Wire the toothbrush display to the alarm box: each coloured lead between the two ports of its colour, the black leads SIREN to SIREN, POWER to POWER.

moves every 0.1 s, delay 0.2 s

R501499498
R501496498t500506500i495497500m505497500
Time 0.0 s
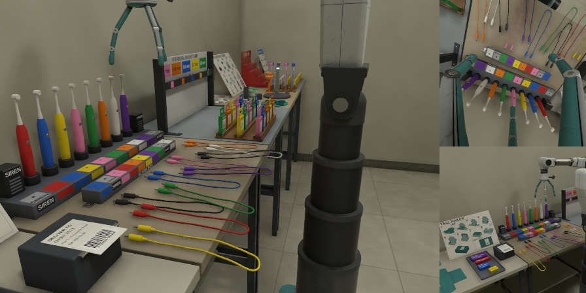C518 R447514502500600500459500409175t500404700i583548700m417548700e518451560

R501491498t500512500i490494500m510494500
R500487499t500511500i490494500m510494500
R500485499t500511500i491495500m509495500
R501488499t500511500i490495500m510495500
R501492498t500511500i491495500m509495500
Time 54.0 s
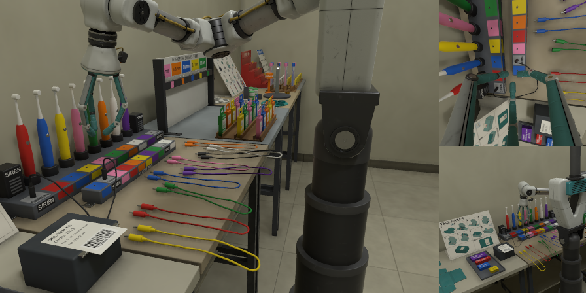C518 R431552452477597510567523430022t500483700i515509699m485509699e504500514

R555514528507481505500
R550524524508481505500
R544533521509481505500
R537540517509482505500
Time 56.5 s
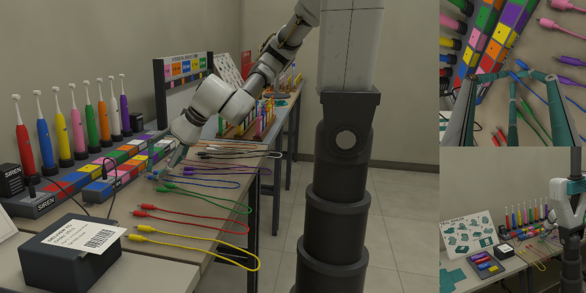C518 R453590472441579517576561478022t500483700i515509699m485509699e547513531

hold
Rt500504500i498500501m501500501
Rt500506500i496499501m503499501
Rt500504500m503499501
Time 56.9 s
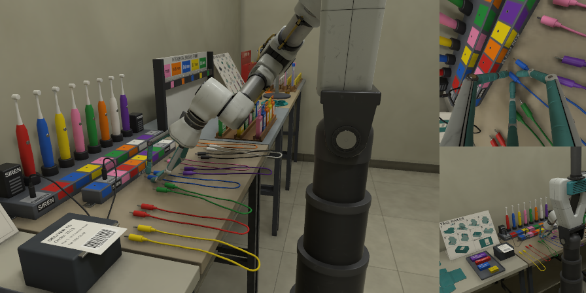C518 R453591473441579517576562478021t500483700i515507699m486508699e547513531

Rt500503499i497499499m503500499
Rt500506497i492497497m507497497
Rt500506498i493497497
Ri493497498m506497498
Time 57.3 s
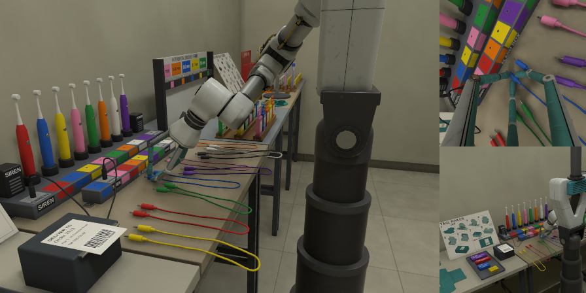C518 R453591473441579517576561478010t500490698i511505699m489506699e547514531

R501499499
Rt500503499
Rm507498498
hold
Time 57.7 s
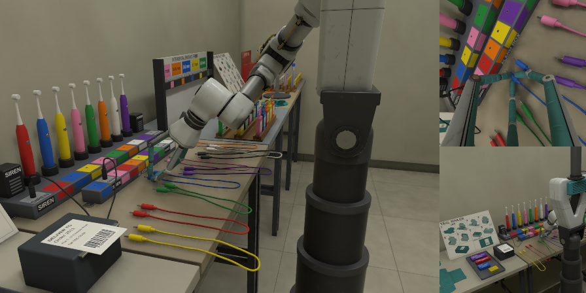C518 R453591473441579517576561478010t500490699i510505699m489505699e547513531

hold
R500498499
R500495499
R500489499
R499479499
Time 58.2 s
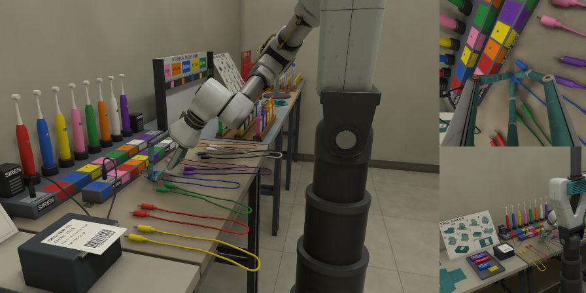C518 R453591473441579517576561478010t500490698i511505699m489505699e547513531

R498469499i492499497
R497459500t500501500
R496454501m507498498
R496452508500501501500
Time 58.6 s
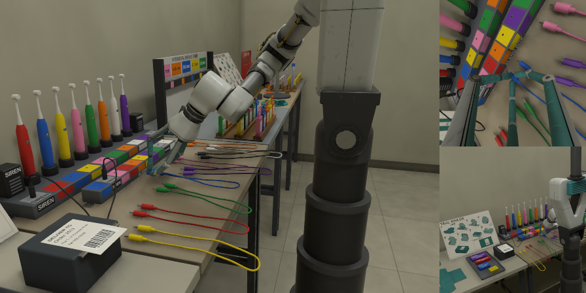C518 R452582473441579517576561478009t500492698i510505699m489505699e546510532

R497459516
R498478529501502502500
R498500535501501503500m508499498
R493521531501501503500
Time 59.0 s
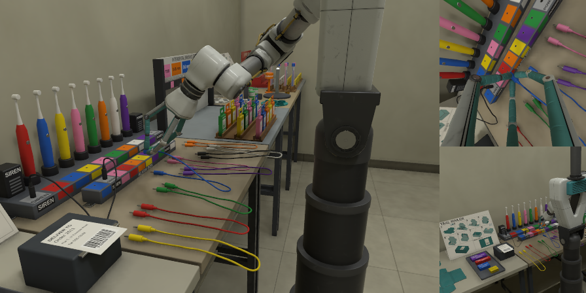C518 R451569477441579518575562478009t500491698i510505699m489505699e548503536

R488530520e507500502
R487528509
R490521503
R495511500
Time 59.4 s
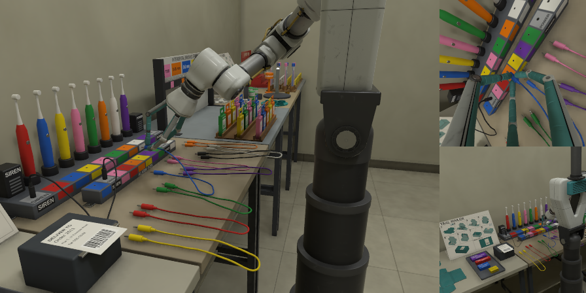C518 R447577487439577519573564477009t500492698i510505699m489506699e551502537

R499504499
hold
hold
R498501499i490498497m511497496
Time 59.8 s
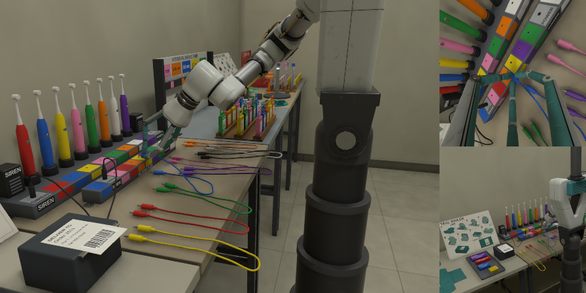C518 R446580487439577519573564477009t500492698i510505699m489506699e551504537

R496504500t500502500i489498497m512497496
R496506500
R498505500i491498497m509498497
R500504499t500500499i497499499m503499499
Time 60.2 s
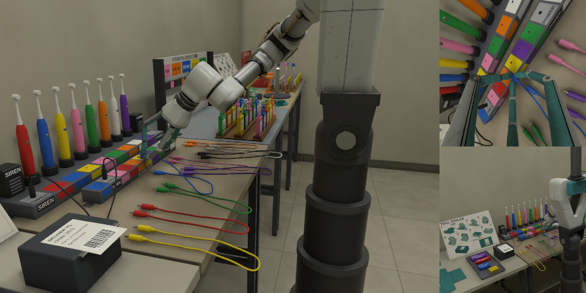C518 R445581488439577519573564477008t500492699i510506699m489506699e550504536

R502503499t500499500i501500500m499500500
R502504499t500498500i501501500m499501500
R502504499t500498500i501501500m499501500
R503505499502500505500t500498500i502502500m498502500
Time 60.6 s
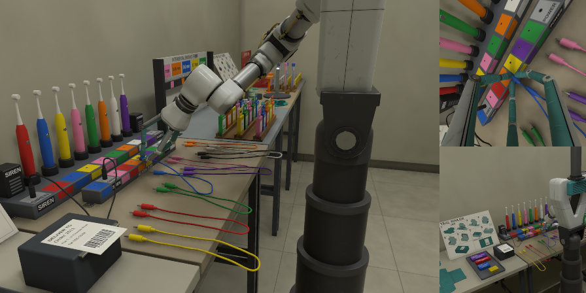C518 R445582488438576519573565478011t500490698i512505699m488506699e550505536

R504506499503500510500t500499500
R505506499504500513500t500499500i500501500m500501500
R504506498504500514500m502499500
R503504498503500510500
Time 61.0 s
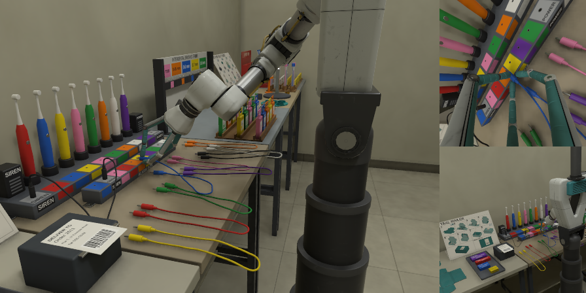C518 R445583488430568522565573480017t500486698i513507699m486508699e553507535

Rt500502500m501499500
R501501499
Rt500498501i498499501m501500501
Rt500501500i497498499m503499500
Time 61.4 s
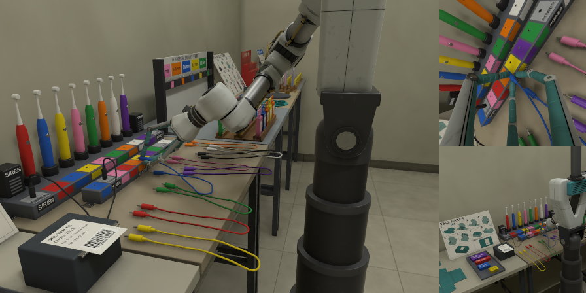C518 R445584487426563523560578481016t500486699i513507699m488507699e555510534

Rt500506498i492495497m508496497
hold
Rm507496497
Rt500507498i493496497m508495497
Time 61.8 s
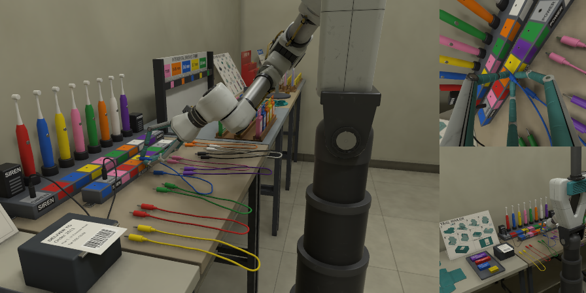C518 R445584487426563523560578481012t500486699i510505699m490506699e555510534

Rt500508497i491495496m509495496
Rt500509497i490494496m510494496
R500499499t500510497i489494495m512493495
R501495499
R502489499
R502479499499500497500
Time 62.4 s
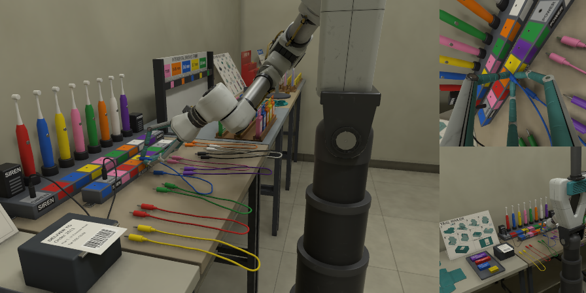C518 R445584488426563523560578481011t500486698i509505698m490506698e555510535

R502468499498500493500i489493496m513492495
R502454498497501488500
R501443496495501484500
R497442489494500481500
